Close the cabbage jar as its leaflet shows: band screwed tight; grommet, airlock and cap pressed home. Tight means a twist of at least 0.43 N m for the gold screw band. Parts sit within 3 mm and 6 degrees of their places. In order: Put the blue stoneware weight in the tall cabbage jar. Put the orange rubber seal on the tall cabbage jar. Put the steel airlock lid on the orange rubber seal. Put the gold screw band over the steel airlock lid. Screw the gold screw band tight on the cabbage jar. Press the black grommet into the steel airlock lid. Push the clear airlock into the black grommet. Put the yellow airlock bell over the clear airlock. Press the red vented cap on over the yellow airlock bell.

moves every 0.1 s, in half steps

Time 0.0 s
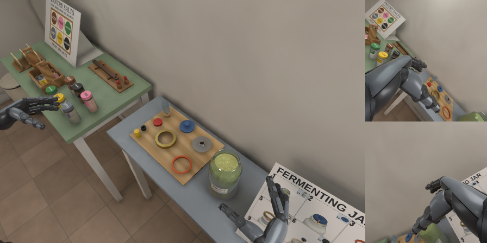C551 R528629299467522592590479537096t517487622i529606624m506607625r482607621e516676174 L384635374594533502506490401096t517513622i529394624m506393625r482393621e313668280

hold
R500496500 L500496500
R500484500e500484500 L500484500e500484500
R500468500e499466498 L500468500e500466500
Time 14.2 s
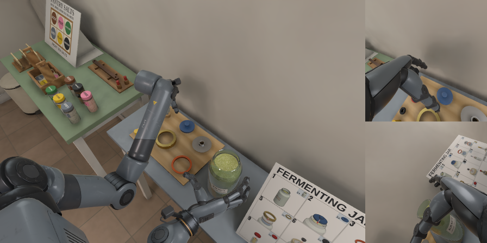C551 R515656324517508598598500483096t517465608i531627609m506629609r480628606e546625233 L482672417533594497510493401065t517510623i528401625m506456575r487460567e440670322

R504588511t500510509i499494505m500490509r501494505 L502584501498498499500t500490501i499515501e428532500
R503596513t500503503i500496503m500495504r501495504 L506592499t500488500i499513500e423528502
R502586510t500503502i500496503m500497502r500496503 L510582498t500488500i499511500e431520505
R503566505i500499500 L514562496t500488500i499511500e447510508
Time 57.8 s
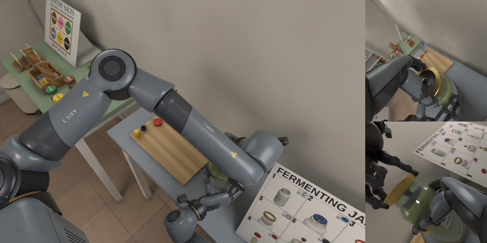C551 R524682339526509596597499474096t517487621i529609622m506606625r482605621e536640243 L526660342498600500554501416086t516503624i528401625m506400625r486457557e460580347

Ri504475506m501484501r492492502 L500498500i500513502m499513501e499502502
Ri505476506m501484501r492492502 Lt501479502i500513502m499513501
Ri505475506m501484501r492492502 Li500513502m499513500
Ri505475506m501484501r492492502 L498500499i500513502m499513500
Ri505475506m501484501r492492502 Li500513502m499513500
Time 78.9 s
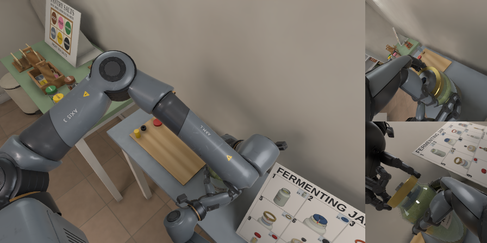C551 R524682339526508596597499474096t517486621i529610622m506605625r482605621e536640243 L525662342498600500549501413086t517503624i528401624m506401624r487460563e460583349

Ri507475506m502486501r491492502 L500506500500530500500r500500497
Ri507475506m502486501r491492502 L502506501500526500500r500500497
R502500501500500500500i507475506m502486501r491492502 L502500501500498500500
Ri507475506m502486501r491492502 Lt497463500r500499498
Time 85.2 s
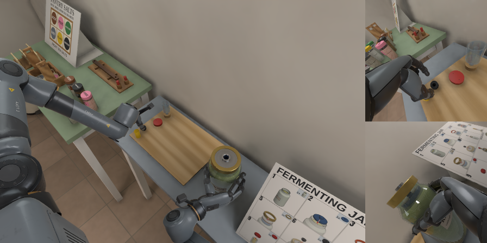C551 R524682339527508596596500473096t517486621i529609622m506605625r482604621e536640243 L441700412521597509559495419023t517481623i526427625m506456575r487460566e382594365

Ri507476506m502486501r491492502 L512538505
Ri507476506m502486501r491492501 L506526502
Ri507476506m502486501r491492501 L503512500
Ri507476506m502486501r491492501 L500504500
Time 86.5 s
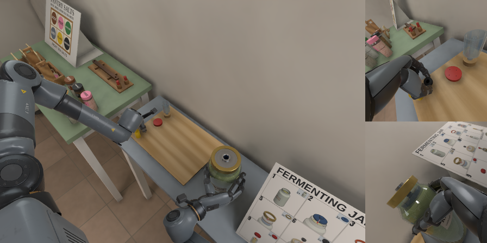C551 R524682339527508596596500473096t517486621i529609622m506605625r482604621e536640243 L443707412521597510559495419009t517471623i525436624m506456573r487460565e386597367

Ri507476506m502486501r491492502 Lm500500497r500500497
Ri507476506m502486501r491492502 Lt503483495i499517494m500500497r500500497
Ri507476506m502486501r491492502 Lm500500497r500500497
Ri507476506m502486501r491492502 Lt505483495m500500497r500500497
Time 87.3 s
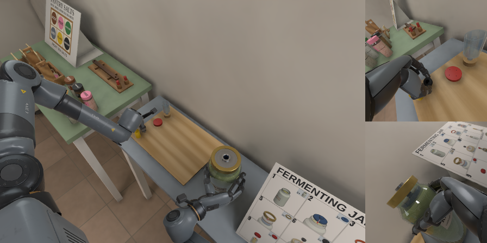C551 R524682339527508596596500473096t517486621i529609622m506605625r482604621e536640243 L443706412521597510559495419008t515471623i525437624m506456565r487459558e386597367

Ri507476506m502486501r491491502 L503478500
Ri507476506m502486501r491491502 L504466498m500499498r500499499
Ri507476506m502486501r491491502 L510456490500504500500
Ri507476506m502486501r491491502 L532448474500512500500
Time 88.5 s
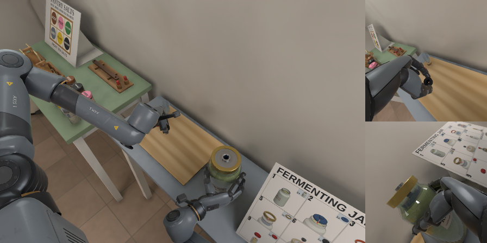C551 R524682339527508596596500473096t517486621i529609622m506605625r482604621e536640243 L476673384523597501522496403008t516470623i525437624m506455563r486457557e387589366

Ri507476506m502486501r491492502 L576446436500530500500
Ri507476506m502486501r491492502 L578446434498532499500
Ri507476506m502486501r491492502 L579450433498530499500e549482507
Ri507476506m502486501r491492502 L579452433500526500500
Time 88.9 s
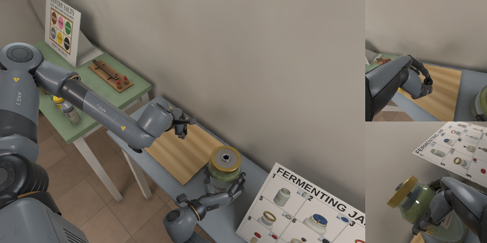C551 R524682339527508596596500473096t517486621i529609622m506605625r482604621e536640243 L493662369523597496500496400008t516470623i525437624m506455563r486457557e397586368

Ri507476506m502486501r491492501 L579454433500524500500
Ri507476506m502486501r491492501 L582458433500522500500
Rt501531503i507476506m502486501r491492501 L580462431500522500500e578482497
Ri507476506m502486501r491491502 L579468433498524499500e574482492
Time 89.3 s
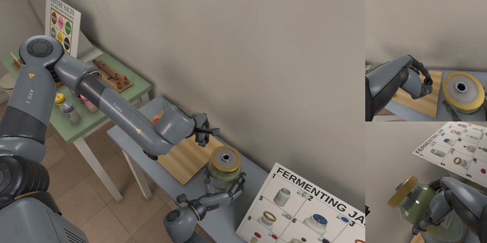C551 R524682339527508596596500473096t517486621i529609622m506605625r482604621e536640243 L510653354521597492482496402008t516470623i525437624m506455563r486457557e413583368

Ri507476506m502486501r491491502 L575474438498524499500e567488491
Ri507476506m502486501r491491502 L562486447500520500500e560496490
Ri507476506m502486501r491491502 L547500459500516500500e548502493
Ri507476506m502486501r491491502 L528516476498510499500e529508496
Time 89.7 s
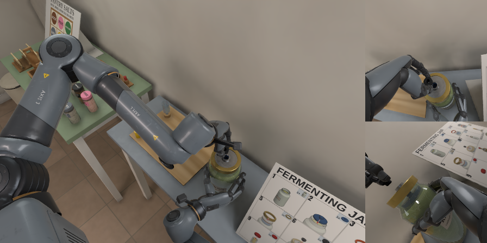C551 R524682339527508596596499473096t517486621i529609622m506605625r482604621e536640243 L523651343520597489469496405008t516470623i525437624m506455563r486457557e426581366

Ri507476506m502486501r491492502 L513522490
Rt500531503i507476506m502486501r491492502 L504516498
Ri507476506m502486501r491492502
Ri507476506m502486501r491492502
Ri507476506m502486501r491492502
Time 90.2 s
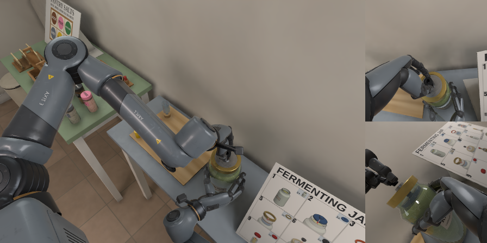C551 R524682339527508596596499473096t517486621i529609622m506605625r482604621e536640243 L524653343520597488468495405008t516470623i525437624m506455563r486457557e428583366

Ri507476506m502486501r491492502
Ri507476506m502486501r491492502
Ri507476506m502486501r491492501 L500502500
Ri507476506m502486501r491492501 L502504501
Ri507476506m502486501r491492501 L502506501
Ri507476506m502486501r491491502 L502508501
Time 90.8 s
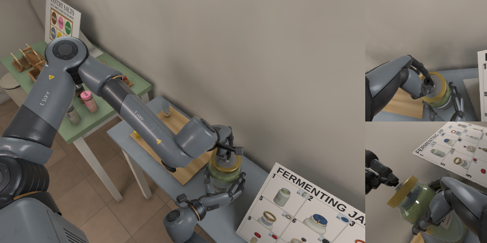C551 R524682339527508596596499473096t517486621i529609622m506605625r482604621e536640243 L524654343520597488468495405008t516470623i525437624m506455563r486457557e428583366

Ri507476506m502486501r491491502 L500510500
Ri507476506m502486501r491491502 L500510500
Ri507476506m502486501r491491502 L500510500
Ri507476506m502486501r491491502 L500512503
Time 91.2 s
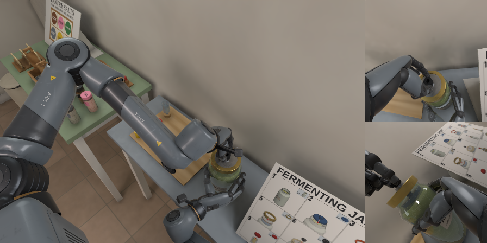C551 R524682339527508596596499473096t517486621i529609622m506605625r482604621e536640243 L524656343520597488468495405008t516470623i525437624m506455563r486457557e429584367

R500500500500500500500i507476506m502486501r491492502 L502498501
Ri507476506m502486501r491492502
Ri507476506m502486501r491492502
Ri507476506m502486501r491492502
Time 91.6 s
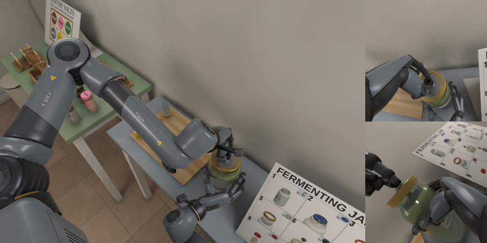C551 R524682339527508596596499473096t517486621i529609622m506605625r482604621e536640243 L524656343520597488468495405008t516471623i525437624m506455563r486457557e429584367

Ri507476506m502486501r491492502
Ri507476506m502486501r491492502 L500500500
Ri507476506m502486501r491492502 L499502502t502483495
Ri507476506m502486501r491492501 L499506502
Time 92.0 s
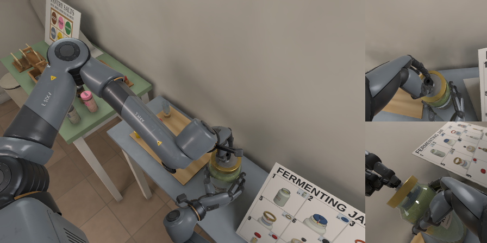C551 R524682339527508596596499473096t517486621i529609622m506605625r482604621e536640243 L524656343520597488468495405008t516471623i525437624m506455563r486457557e429584367

Ri507476506m502486501r491492501 L500508500
Ri507476506m502486501r491492501 L502510501
Ri507476506m502486501r491491502 L500508503
Ri507477506m502486501r491491502 L499508502
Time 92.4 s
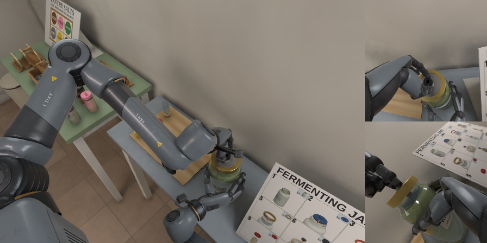C551 R524682339527508596596499473096t517486621i529609622m506605625r482604621e536640243 L524657343520597488468495405008t514471623i525438624m506455563r486457557e429585367

Ri507477506m502486500r491491502 L500510500
Ri507477506m502486501r491491502
Ri507477506m502486501r491491502
Ri507477506m502486501r491492502 L499508502
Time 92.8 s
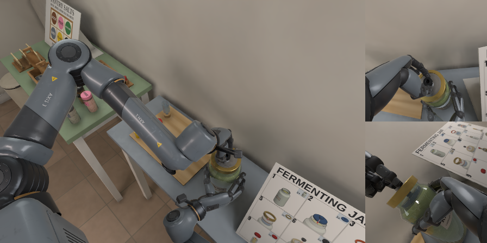C551 R524682339527508596596499473096t517486621i529609622m506605625r482604621e536640243 L524657343521597488468495405008t514471623i525438624m506455563r486457557e429585367

Ri507477506m502486501r491492502
Ri507476506m502486501r491492502
Ri507477506m502486501r491492502
Ri507477506m502486501r491492502 L499510502t505475491i498523490
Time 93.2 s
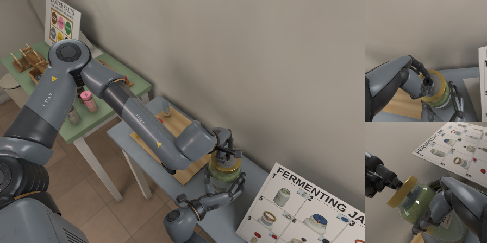C551 R524682339527508596596499473096t517486621i529609622m506605625r482604621e536640243 L524657343521597488468495405008t514470623i525438624m506455563r486457557e429585367

Ri507476506m502486500r491492502 L499514502t506472490i498525489
Rt500532503i507476506m502486500r491492502 L500516500t506472489i498526488
Ri507476506m502486501r491492501 L499518502
Ri507477506m502486501r491492501
Rt500531503i507477506m502487501r491492502 L497518500
Ri507477506m502486501r491491502
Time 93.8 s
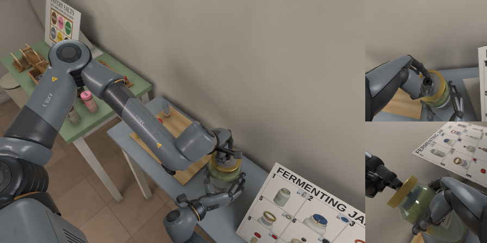C551 R524682339527508596596499473096t517486621i529609622m506605625r482604621e536640243 L524657343521597489468496405007t513470622i525438624m506455563r486457557e429585367

Ri507477506m502486501r491491502 L497520500500500503500
Ri507477506m502486501r491492502
Ri507477506m502486501r491492502
Ri507477506m502486501r491492502
Ri507477506m502486501r491492502
Ri507477506m502486501r491492502
Ri507477506m502486501r491492501
Ri507477506m502486501r491492501
Ri507477506m502486501r491492502
Ri507477506m502486501r491491502
Ri507477506m502486501r491491502
Ri507477506m502486501r491492502
Ri507477506m502486501r491492502 Lt503486496i499514495
Ri507477506m502486501r491492502 L499518502t500499500i500501500
Ri507477506m502486501r491492502 Lt500501500i500499500
Rt500532503i507477506m502486501r491492502 L497514500t500501500i500498500
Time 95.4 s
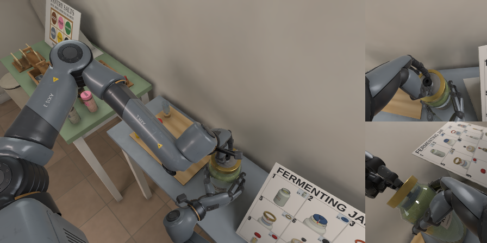C551 R524682339527508596596500473096t517486621i529609622m506605625r482604621e536640243 L524658343520597489468496405011t513472622i525436624m506455563r486457557e429586367

Ri507477506m502486501r491492501 Lt500501500i500499500
Ri507477506m502486501r491492501 L497508500t500502500i500498500
Ri507477506m502486501r491492501 L498506499t502510501i501490501m500501504r500501504
Ri507477506m502486501r491491502 L498504499t503518501i502482501m500500506r500501505
Ri507477506m502486501r491491502 L500498500t504519500i502480500m500500506r500501505
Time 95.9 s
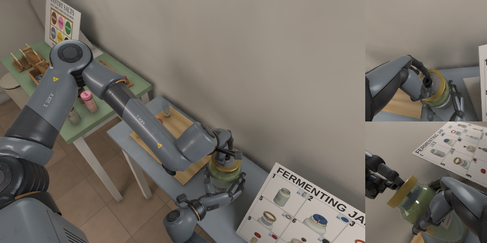C551 R524682339527508596596499473096t517486621i529609622m506605625r482604621e536640243 L524658343520597489468495405023t515481623i526429624m506455567r487458560e429586367

Ri507477506m502486501r491491502 L500488500t502510500i502482500m500500506r500501505
Ri507477506m502486501r491491502 L499472502t501509500i501487499m500501505r500501504
Ri507477506m502486501r491491502 L494456511t500501501i501494500m500501504r500501503
Ri507477506m502486501r491491502 L474458531500492497500t500498501i500506501r500501502
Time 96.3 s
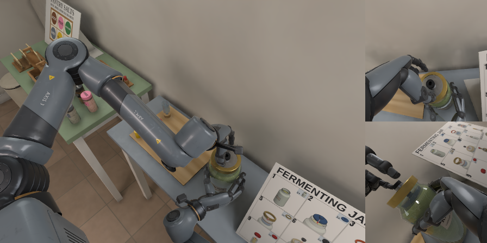C551 R524682339527508596596499473096t517486621i529609622m506605625r482604621e536640243 L523652344520597489468495405041t517491623i527410624m506456574r487459565e427583367

Ri507477506m502486501r491492502 L447474560499482492500t500496500i499509501e426488508
Ri507476506m502486500r491492502 L430490585499476489500r500500501
Ri507476506m502486500r491492502 L421500596499474489500
Ri507477506m502486501r491492502 L418510599499476489500i500502500
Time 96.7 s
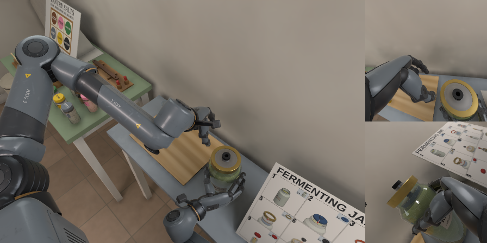C551 R524682339527508596596499473096t517486621i529609622m506605625r482604621e536640243 L510649361529595492484497401033t517487623i527419625m506456574r487460567e407583368

Ri507477506m502487501r491492502 L420518597500478490500i500501500
Rt500531503i507477506m502487501r491492502 L419526594500476490500e410508483
Ri507477506m502486501r491492502 L419532594500470487500
Ri507477506m502486501r491492502 L421534593499468486500
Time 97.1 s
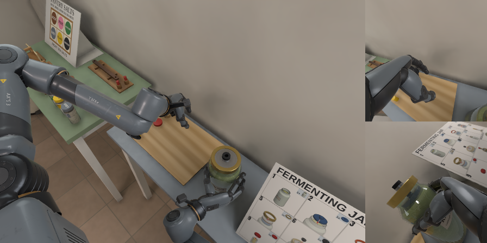C551 R524682339527508596596500473096t517486621i529609622m506605625r482604621e536640243 L492654382538592498503497400033t517487623i527420625m506456574r487460567e387586365

Ri507477506m502487501r491492501 L421540593499470486500
Ri507477506m502487501r491492501 L421542593500472487500
Ri507477506m502486501r491492501 L422544591500472487500
Ri507477506m502486501r491491502 L422544591500472487500
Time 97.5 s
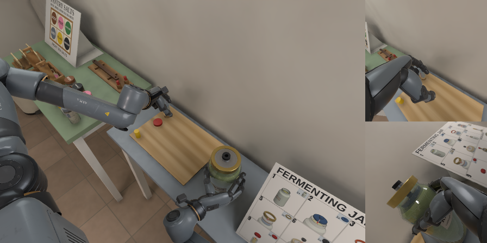C551 R524682339527508596596499473096t517486621i529609622m506605625r482604621e536640243 L475663402547588507524495403033t517487623i527420625m506456574r487460567e375588360

Ri507477506m502486501r491491502 L422544591500472487500
Ri507477506m502486501r491491502 L426544589499472489500
Ri507477506m502487501r491491502 L437546583499474489500
Ri507477506m502486501r491491502 L458548566500480490500
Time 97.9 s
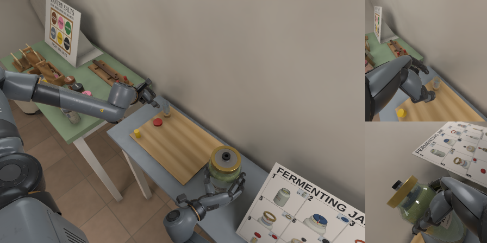C551 R524682339527508596596499473096t517486621i529609622m506605625r482604621e536640243 L459672422552584517542491410033t517487623i527420625m506456574r487460567e372589359

Ri507477506m502486501r491491502 L490552544501490496500
Ri507477506m502486501r491492502 L508540522e532512521
Ri507477506m502486501r491492502 L508518506
Ri507477506m502486501r491492502
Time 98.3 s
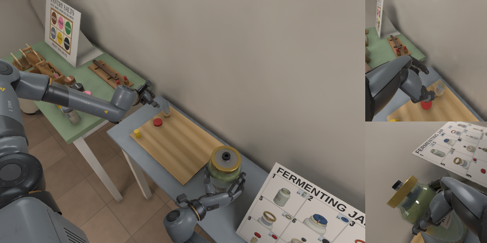C551 R524682339527508596596500473096t517486621i529609622m506605625r482604621e536640243 L459680428553582519546490412033t517487623i527420625m506456574r487460567e377591362

Ri507477506m502487501r491492502
Ri507477506m502487501r491492502
Ri507477506m502486501r491492502
Rt500532503i507477506m502486501r491492502 L504502501
Ri507477506m502486501r491492502 L518518507
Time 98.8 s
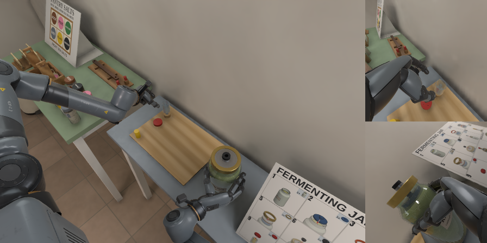C551 R524682339527508596596499473096t517486621i529609622m506605625r482604621e536640243 L459680428553582519546491412033t517487623i527420625m506456574r487460567e378591362

Ri507477506m502486501r491492501 L534534512501500498500
Ri507477506m502486501r491492501 L540544515
Ri507477506m502486501r491492502 L537544512
Ri507477506m502486501r491491502 L526536509
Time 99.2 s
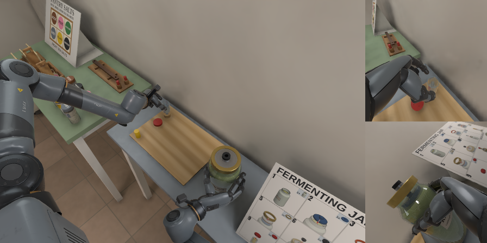C551 R524682339527508596596499473096t517486621i529609622m506605625r482604621e536640243 L466689431554582519546491412033t517487623i527420625m506456574r487460567e386597367

Ri507477506m502486501r491491502 L519526505e516528508
Ri507477506m502486501r491492502 L509516502
Ri507477506m502486501r491492502
Ri507477506m502486501r491492502
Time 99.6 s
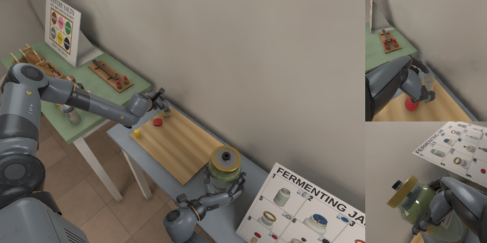C551 R524682339527508596596499473096t517486621i529609622m506605625r482604621e536640243 L469693432554582520546491412033t517487623i527420625m506456574r487460567e389601368

Ri507477506m502486501r491492502
Ri507477506m502486501r491492501
Ri507477506m502486501r491492501
Ri507477506m502486501r491492502 Lt500495500i500506500
Ri507477506m502486501r491491502 Lt500489500i499511500
Ri507477506m502486501r491491502 L498500499t500489500i499512500
Ri507477506m502486501r491492502 Lt500490500i499511500
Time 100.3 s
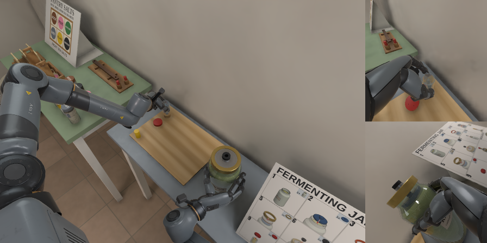C551 R524682339527508596596499473096t517486621i529609622m506605625r482604621e536640243 L469693432554582520546491412019t517478623i526430625m506456574r487460567e389601368

Ri507477506m502486501r491492502 Lt500498501i500501500
Ri507477506m502486501r491492502 Lt500495499i499508498m500500499r500500499
Ri507477506m502486501r491492502 Lt501485496i498517494m500500497r500500497
Ri507477506m502486501r491492502 L499500502t502478493i498523491
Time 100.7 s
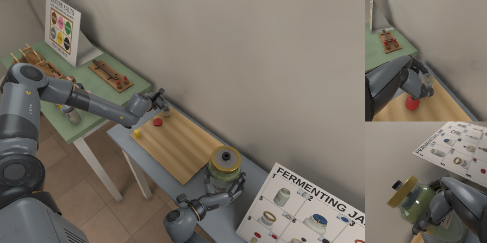C551 R524682339527508596596499473096t517486621i529609622m506605625r482604621e536640243 L469693432554582520546491412017t516478624i525433625m506456573r487460566e389601368

Ri507477506m502486501r491492501 Li499521493m500500497r500500497
Ri507477506m502486501r491492501 Lt504476493i498522492m500500497r500500497
Ri507477506m502486501r491492501 Lm500500497r500500497
Ri507477506m502486501r491491502 Lm500500497r500500497
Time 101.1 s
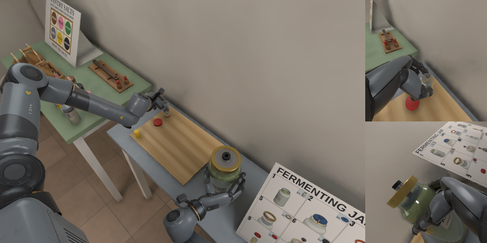C551 R524682339527508596596499473096t517486621i529609622m506605625r482604621e536640243 L469693432554582519546491412015t515476623i525433624m506456569r487460562e389601368

Ri507477506m502486501r491491502 L500500500
Ri507477506m502486501r491491502 L500494500t505477494m500500497r500499497
Ri507477506m502486501r491491502 L500486500
Ri507477506m502486501r491491502 L500474500m500500497r500499498
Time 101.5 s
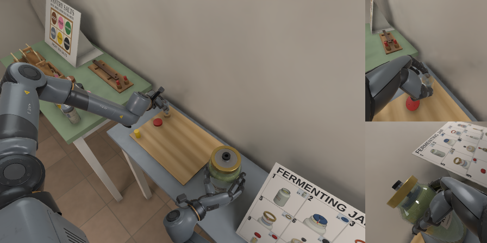C551 R524682339527508596596499473096t517486621i529609622m506605625r482604621e536640243 L469691432554582520546491412015t515477623i525433624m506456565r487459558e388600368

Ri507477506m502486501r491491502 L500462500
Ri507477506m502486501r491492502 L509446489500504500500
Ri507477506m502486501r491492502 L519432471500508500500m500499499r500499499
Ri507477506m502486501r491492502 L532430449500512500500
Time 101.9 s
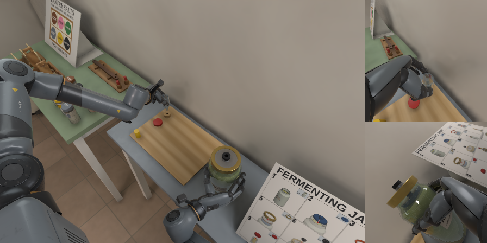C551 R524682339527508596596499473096t517486621i529609622m506605625r482604621e536640243 L471678428555582518543491410016t515476623i525433624m506455563r487458557e384595366

Ri507477506m502486501r491492502 L544436428500518500500
Ri507477506m502486501r491492502 L552440418500522500500
Ri507477506m502486501r491492502 L552444416498522499500
Ri507477506m502486501r491492502 L553442417498522499500
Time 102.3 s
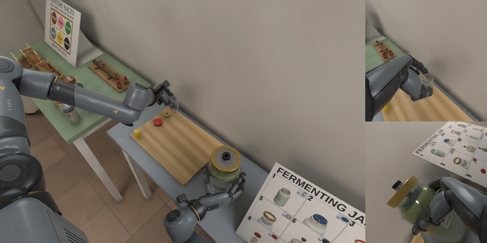C551 R524682339527508596596499473096t517486621i529609622m506605625r482604621e536640243 L481667412557582510530491405016t515476623i525433624m506455563r486458556e380591364

Ri507477506m502486501r491492502 L553444417500522500500
Ri507477506m502486501r491492501 L553444417500522500500e508484499
Ri507477506m502486501r491492501 L552444416500522500500e513480500
Ri507477506m502486501r491492502 L553444414500524500500e516486503
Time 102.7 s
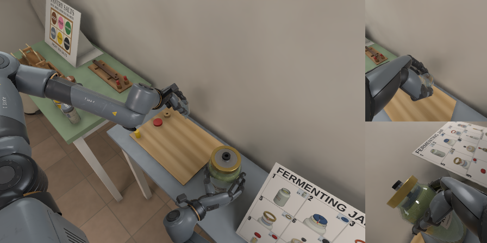C551 R524682339527508596596499473096t517486621i529609622m506605625r482604621e536640243 L492654393558582501514491401016t515476623i525433624m506455563r486458556e382588363

Ri507477506m502486501r491491502 L554448412500526500500t506477493i498523492
Ri507477506m502486501r491491502 L555450415500524500500
Ri507477506m502486501r491492502 L556452414498522499500
Ri507477506m502486501r491492502 L556454411497520500500
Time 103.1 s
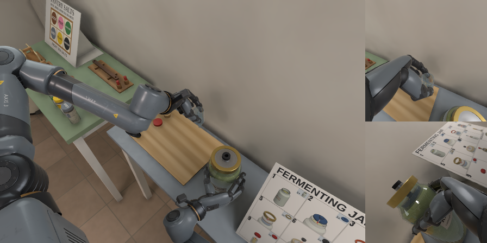C551 R524682339527508596596499473096t517486621i529609622m506605625r482604621e536640243 L506642372557582489495491401016t517476623i525433625m506455563r486458556e388586365

Ri507477506m502486501r491492502 L557458409499518502500
Ri507477506m502486501r491492502 L557462409500518500500e561484511
Ri507477506m502486501r491492502 L554468413500520500500e565484507
Ri507477506m502486501r491492501 L548476420500520500500e559488504
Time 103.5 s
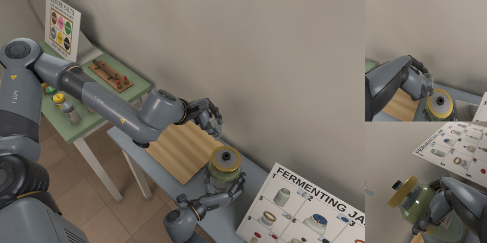C551 R524682339527508596596499473096t517486621i529609622m506605625r482604621e536640243 L518635352554582481480491402016t517476623i525433625m506455563r486458556e401583368

Ri507477506m502486501r491492501 L541488435500516500500
Ri507477506m502486501r491492501 L530502455498512499500
Ri507477506m502486501r491491502 L516520474
Ri507477506m502486501r491491502 L506522489
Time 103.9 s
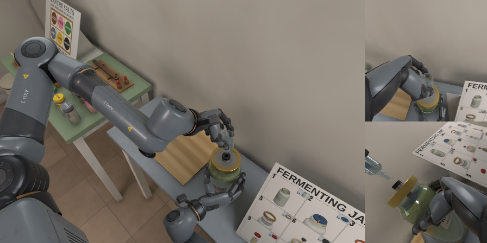C551 R524682339527508596596499473096t517486621i529609622m506605625r482604621e536640243 L523636343553582477474490404016t517476623i525433625m506455563r486458556e410584369

Ri507477506m502486501r491491502 L500512497
Ri507477506m502486501r491491502
Ri507477506m502486501r491491502
Ri507477506m502487501r491491502
Ri507477506m502487501r491492502 L502500501503500503500
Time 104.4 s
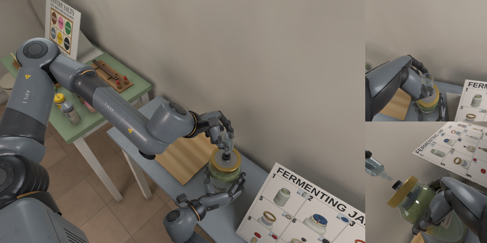C551 R524682339527508596596499473096t517486621i529609622m506605625r482604621e536640243 L523637343553582477474490404016t517476623i525433625m506455563r486458556e410584369

Ri507477506m502486501r491492502 L504502501505500507500
Ri507477506m502486501r491492502 L504504498503500505500
Ri507477506m502486501r491492502 L501508498
Ri507477506m502486500r491492502 L500510500
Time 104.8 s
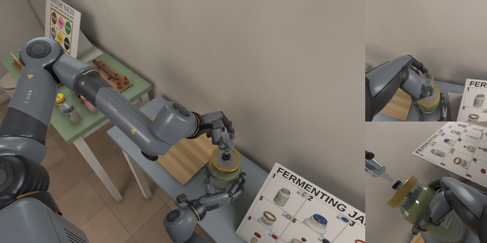C551 R524682339527508596596499473096t517486621i529609622m506605625r482604621e536640243 L524638343550584479474492404016t517476623i525433625m506455563r486458556e412584369

Ri507477506m502486500r491492502 L500512500
Ri507477506m502486501r491492502 L500512500
Ri507477506m502487501r491492502 L500510500
Ri507477506m502487501r491492501 L500510500
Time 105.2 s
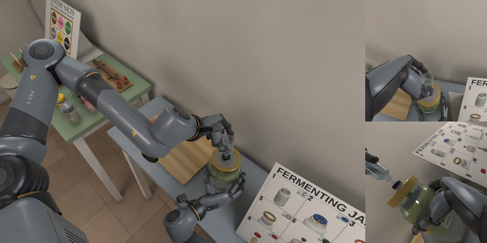C551 R524682339527508596596499473096t517486621i529609622m506605625r482604621e536640243 L524641343550584479474492404016t517476623i525433625m506455563r486458556e413585369

Ri507477506m502487501r491492501 L500510500
Ri507477506m502487501r491492501 L500512500
Ri507477506m502487501r491491502 L500512500
Ri507477506m502487501r491491502 L500508500
